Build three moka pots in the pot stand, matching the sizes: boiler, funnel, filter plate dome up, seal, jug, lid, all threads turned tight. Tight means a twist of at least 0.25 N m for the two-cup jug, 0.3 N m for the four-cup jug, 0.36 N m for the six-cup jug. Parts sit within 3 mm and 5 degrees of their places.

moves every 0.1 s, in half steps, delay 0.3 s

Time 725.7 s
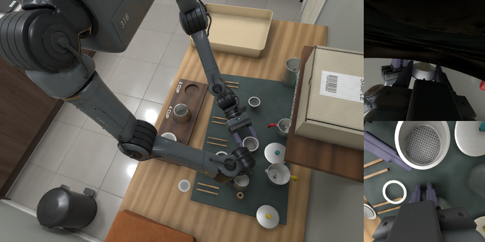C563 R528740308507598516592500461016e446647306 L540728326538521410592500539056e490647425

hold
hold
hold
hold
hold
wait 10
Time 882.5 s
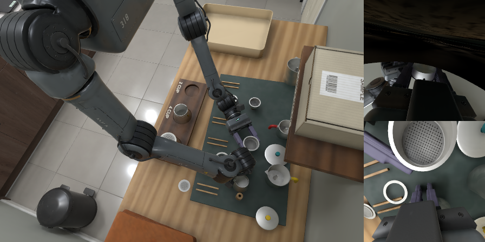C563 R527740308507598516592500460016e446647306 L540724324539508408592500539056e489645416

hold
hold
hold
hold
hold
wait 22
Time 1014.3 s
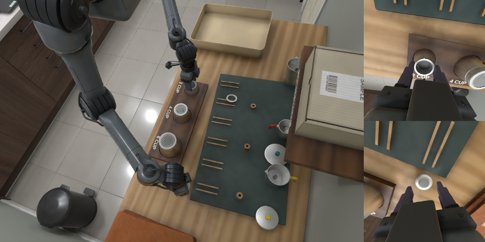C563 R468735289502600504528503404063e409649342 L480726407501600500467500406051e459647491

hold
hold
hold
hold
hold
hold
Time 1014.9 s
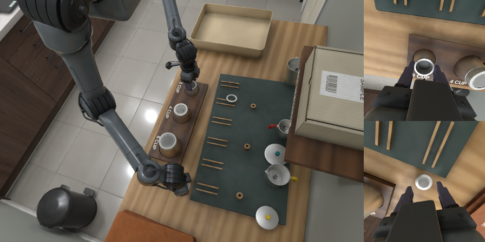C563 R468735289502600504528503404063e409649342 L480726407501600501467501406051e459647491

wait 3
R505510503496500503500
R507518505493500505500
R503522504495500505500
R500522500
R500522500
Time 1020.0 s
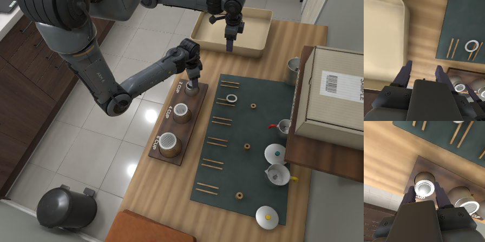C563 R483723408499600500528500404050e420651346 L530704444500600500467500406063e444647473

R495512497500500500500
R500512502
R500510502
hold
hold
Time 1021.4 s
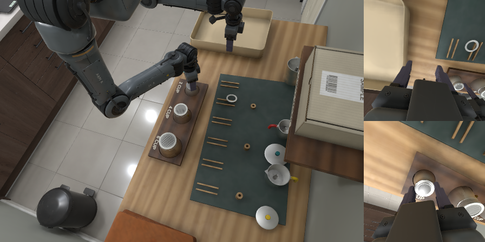C563 R480726407499600501529501404052e419650344 L530704444500600500467500406063e444647473

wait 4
Le499500484
L502500500e498500474
Le500502476
Le500502478
Le502502477
R501492492500502500500 L499504492500492500500
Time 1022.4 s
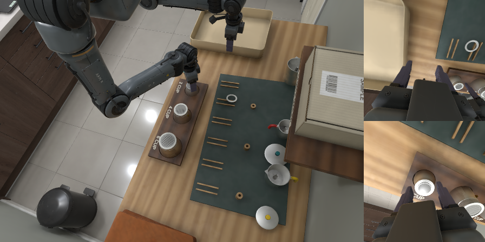C563 R480726407499600501529501404062e419650344 L530704444500600500467500406063e444647470

R501482482500504500500 L498512478498482500500
R503474457500510500500 L499526456498462502500
R508472424500518500500 L498538429496438503500
R513472398500522500500 L497548407494418503500
R512472391498524500500 L495556395494408503500
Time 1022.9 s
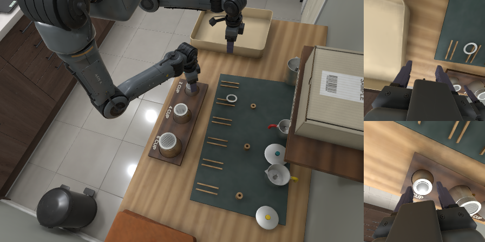C563 R480724405499600501527501404062e417650343 L530705442500600500473500404063e445648468

R512472391498526500500 L496560393495404505500
R514472388498526500500 L496560391495402507500
R514474388498526500500 L494554393495406507500
R514474388500526498500 L496550403497414507500
R514474390500526498500 L498538427497434507500e520494438
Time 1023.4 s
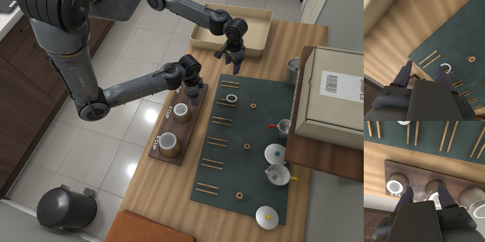C563 R484715376499600501504501400062e400647343 L529721414498600495555497417063e458650466

R514472388498526500500 L498524452497456505500
R517472394498524500500 L500514478498476500500
R515476398498524500500 L501506492500492500500
R513480419500520500500 L500500498
R511486445500514500500
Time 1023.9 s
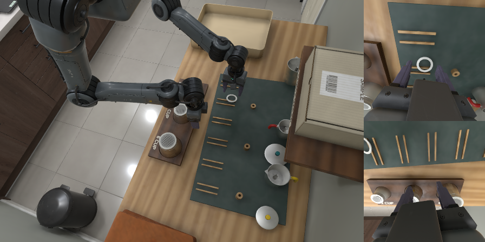C563 R487709348500600501482500402062e397646354 L528731394497600491593500464063e463649452

R507492470
R502498489498502500500
hold
hold
L500502500502500500500
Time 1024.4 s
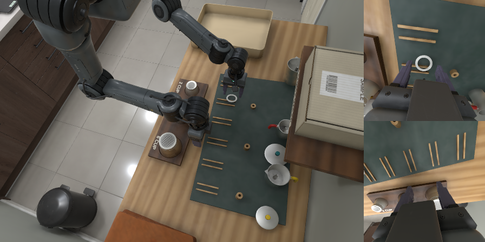C563 R489704329500600501467500406062e405648361 L529732393497600491594500467063e463649451

L500510502509500494500
L500518502517498491500
L501522504513498494500
L500522502
L498522500
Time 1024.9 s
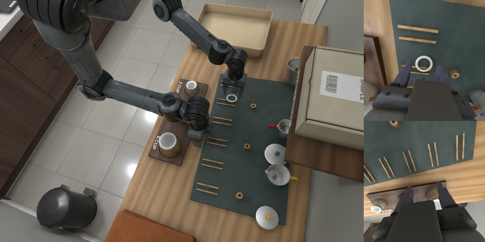C563 R489704328500600500467500406062e405648360 L528733393499600494594499467063e464649452

L500520498500500500486
hold
L500502500
hold
hold
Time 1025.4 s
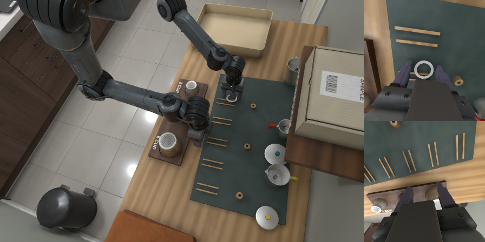C563 R489704328500600500467500406062e405648360 L528739394501600500595499468063e468649451

hold
hold
hold
hold
L500500500500500500497
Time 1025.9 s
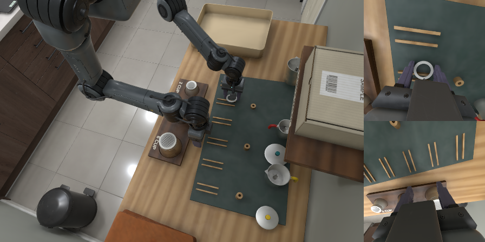C563 R489704329500600500467500406062e405648360 L528739394501600499595498468051e468649451

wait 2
L498480500500504500500
L494462501500510500500
L479454506500526498500
L463454510497546496500
R500500500 L455464512497556496500
L453476510499560494500
L453484510499560494500
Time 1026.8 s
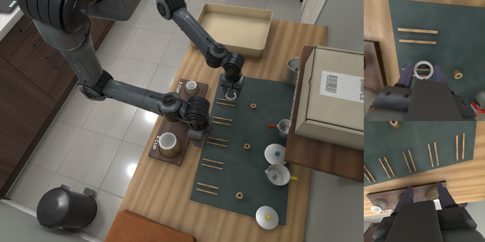C563 R489704328500600500467500406062e405648360 L525731394503600499589497454051e465650460

L451488512499560494500
L453490510499560494500
L453494510499558492500
L453494510501558492500
L453494512501560492500e519492554
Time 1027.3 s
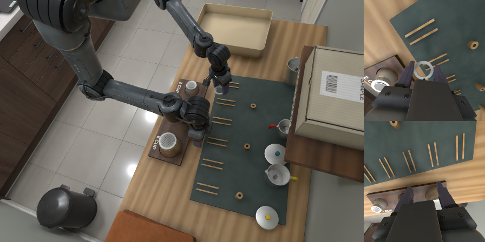C563 R489704328500600500467500406062e405648360 L514725397506600495554493416051e461650473

L455494510501560492500e527490552
L455496510503558491500
L453496510503558491500
L453494510503560491500
L453494510502558489500
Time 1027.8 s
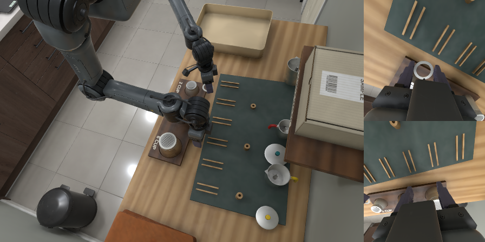C563 R490704328500600500467500406062e405648360 L499723400511599491494491401051e467647490

L455494510502556489500
L463496508503548491500
L471498507503536493500
L484498503501518496500
hold
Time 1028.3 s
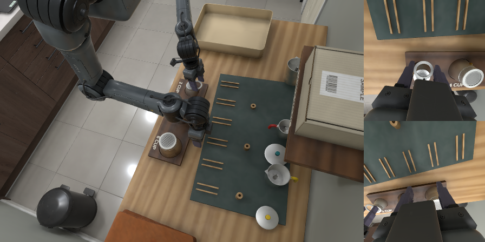C563 R489704328500600500467500406062e405648360 L488722403514598487446496416051e479644497

hold
L500500500500500502500
hold
hold
hold
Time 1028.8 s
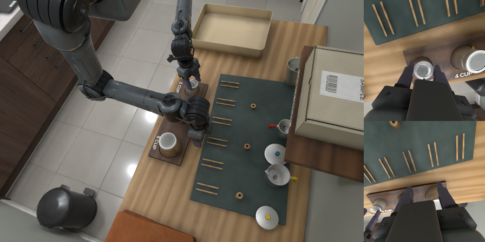C563 R489704328500600500467500406062e405648360 L484721404515598486433500426051e485643498

L491506508
L482512515
L488514512
L496512503
L500510498
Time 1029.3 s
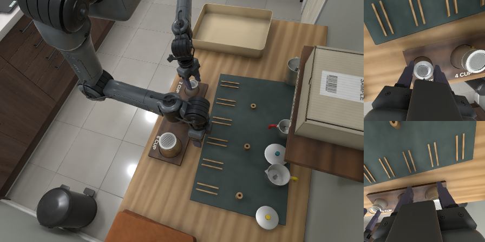C563 R490704328500600500467500406062e405648360 L483722404515598486433499426051e485642498

L500508500
hold
hold
hold
L500500500500500498512
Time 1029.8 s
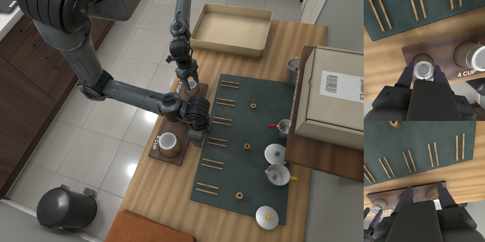C563 R489704328500600500467500406062e405648360 L481725406515598486433499426051e485642499

hold
L500500500
hold
hold
hold
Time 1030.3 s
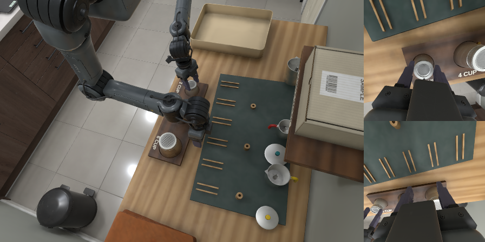C563 R490704328500600500467500406062e405648360 L482725406516598485433500426052e486642498

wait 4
L509482507500498502500
L519464515501496504500e490492526
L537462530503492506500e472488537
L556464541503486506500e438492539
L563468548503484508500e406496530
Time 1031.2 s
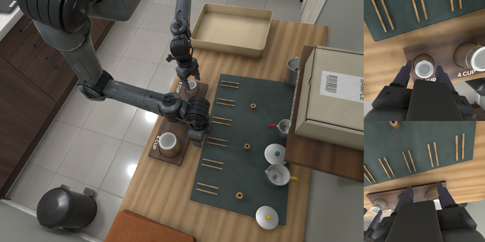C563 R489704328500600500467500406062e405648360 L483722407515598486433499425063e486642499

R498500500 L567474552505486507500e389504504
L574476553505484505500e382510473
L576478554505482507500e382518439
L581476559505482507500
L586476563507482507500
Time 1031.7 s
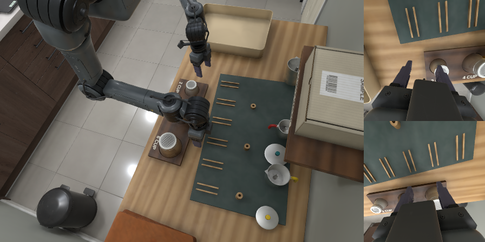C563 R489704328500600500467500406062e405648360 L498714419510599490443498418063e466641507

L590474568507478507500
L595470569507478507500
L578474556507482507500
L555482535505488505500
L531490517504494501500
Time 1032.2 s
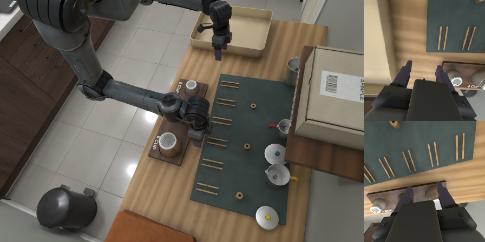C563 R489704328500600500467500406062e405648360 L520707437503600497459498409063e440646477

hold
L504498499
hold
hold
hold
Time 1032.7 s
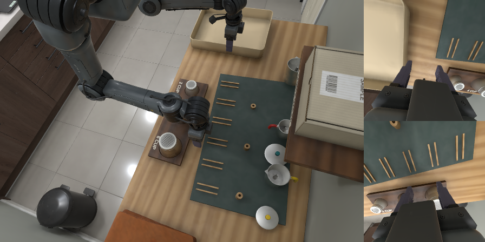C563 R489704328500600500467500406062e405648360 L530704444500600500466500406063e446648461

hold
L502500498
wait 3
B503499500
B513498500
B528496500
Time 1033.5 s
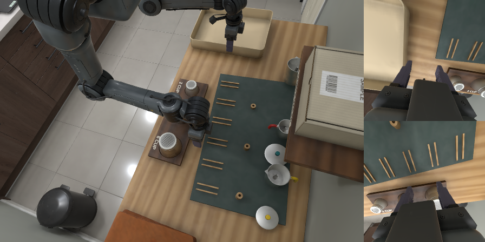C563 R489704328500600500467500406062e405648360 L530704444500600500466500406063e446648462

B541494500
B549493500
B552492500
B547493500
B537495500
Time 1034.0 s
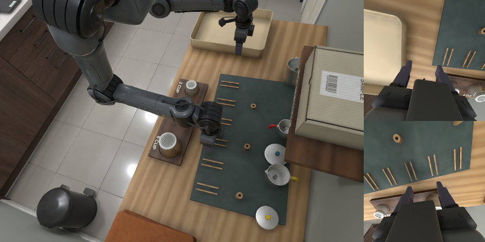C563 R504704320500600500467500406062e419648352 L545704436500600500466500406063e461648454

B522497500
hold
hold
hold
hold
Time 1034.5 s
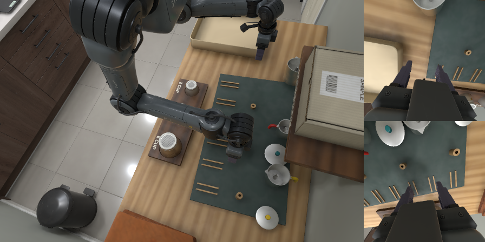C563 R520704312500600500467500406062e434648344 L561704427500600500466500406063e476648446

hold
hold
R510510509500496500484
R521522519500492500500
R540540532500486500500
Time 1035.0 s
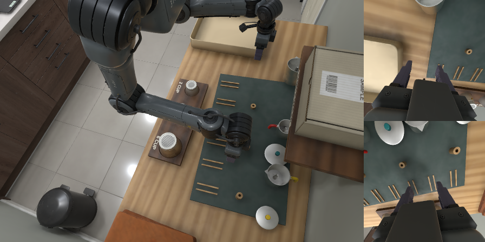C563 R519704313500600500467500406062e434648344 L559704428500600500466500406063e476648446

R552556546500478500500
R562564553500476498500
R559562551502478498500
R543546537502482500500
R526526524500488500500
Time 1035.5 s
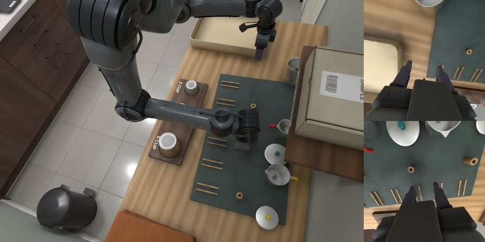C563 R528714321499600500480499402046e439649338 L560704428500600500466500406063e476648446

R512512510
hold
R500500502
hold
hold
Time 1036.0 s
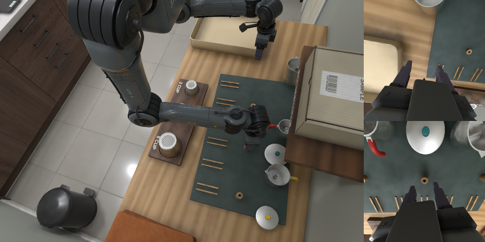C563 R537723328499600499491499400046e449650333 L560704428500600500466500406063e476648446

hold
R500514500
R502532500
R502544498
R502550498
R502548498
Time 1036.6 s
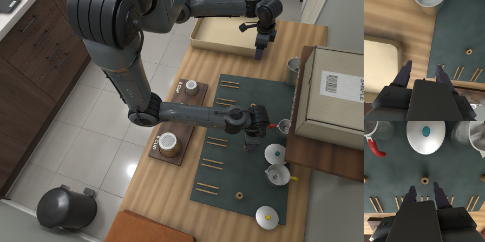C563 R537725328500600500491500400046e449651333 L560704428500600500466500406063e476648446

R502536498500500500471
R502518500
R500506500
hold
hold
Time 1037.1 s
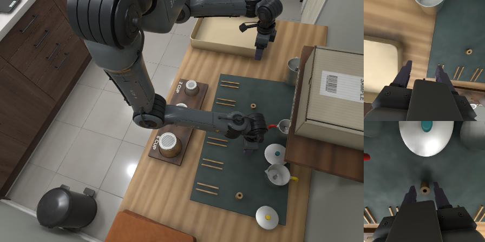C563 R538737328499600500491500400046e453651331 L560704428500600500466500406063e476648446

hold
hold
hold
hold
hold
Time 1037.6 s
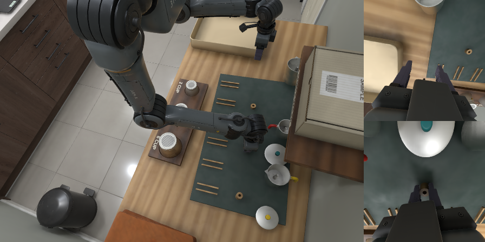C563 R538737328500600500491500400023e453651331 L560704428500600500466500406063e476648446

R500500502500500500490
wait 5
R492500503
R485500505
R477500506
R474500502500500500500
R478500500
R478500502
